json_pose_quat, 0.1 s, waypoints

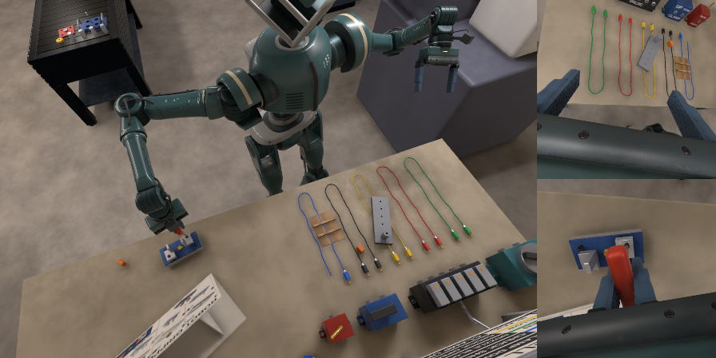R 189 -580 142, 1 0 -100, -3 100 0, 16. L 343 339 321, 58 -45 -68, -42 -88 23, 110. Base. Camera 667 -466 1025, -45 22 -87, 56 83 -7
{"right": {"position": [0.189, -0.580, 0.142], "rotation": [0.003, -0.015, 1.000, 0.001], "gripper": 0.016}, "left": {"position": [0.343, 0.339, 0.321], "rotation": [0.188, 0.902, -0.159, 0.355], "gripper": 0.110}, "base": [0.000, 0.000, 0.000]}

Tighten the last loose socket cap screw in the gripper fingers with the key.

{"right": {"position": [0.189, -0.580, 0.147], "rotation": [0.003, -0.141, 0.990, 0.001], "gripper": 0.000}}
